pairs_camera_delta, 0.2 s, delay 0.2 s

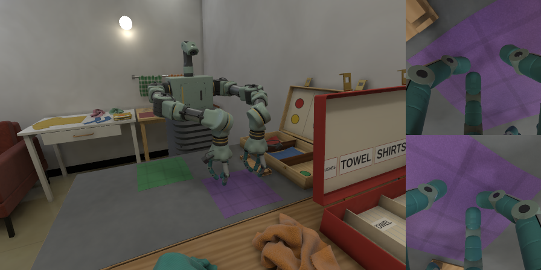R 70 171 760, 3 94 35, -32 -33 89, 27, tips 0 -40 147, 11 6 147, -11 6 147. L 223 148 805, 3 94 35, 32 32 -89, 26, tips 0 39 147, 10 -6 147, -10 -6 147. Base. Camera 484, -3 -94 -34

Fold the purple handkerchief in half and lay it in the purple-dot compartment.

R: position x=-3 y=+40 z=+8 rotation rx=+0.0 ry=-1.9 rz=-0.7 grip=-1 thumb thumb_x=+0 thumb_y=+0 thumb_z=+0 index index_x=+0 index_y=+0 index_z=+0 middle middle_x=+1 middle_y=+0 middle_z=+0 | L: position x=-6 y=+39 z=+11 rotation rx=+0.5 ry=-1.8 rz=-0.6 grip=-1 thumb thumb_x=+0 thumb_y=+0 thumb_z=+0 index index_x=+0 index_y=+0 index_z=+0 middle middle_x=+0 middle_y=+0 middle_z=+0 | base forward=+0 left=+0 turn_left=+0.0
